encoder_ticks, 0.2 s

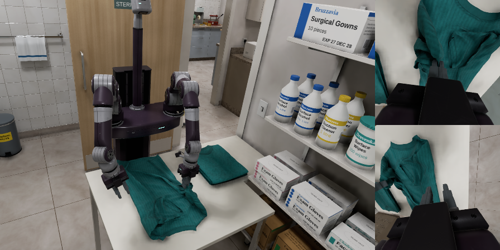R joints 19 41 9 100 33 37 -46, 472 -254 990, 8 31 -95, 0 -95 -31, 28. L joints -14 36 38 76 10 27 7, 474 63 921, 3 -9 -100, 2 -100 9, 4. Torso joints 799. Base. Camera 1294 -498 1815, -73 48 -48, 49 86 10
2264,2514,2148,3184,2419,2465,1526,28,1883,2452,2482,2918,2163,2358,2129,4,799,0,0,2048

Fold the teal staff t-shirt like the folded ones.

2264,2514,2148,3183,2419,2466,1526,28,1856,2482,2474,2895,2191,2358,2177,2,799,0,0,2048
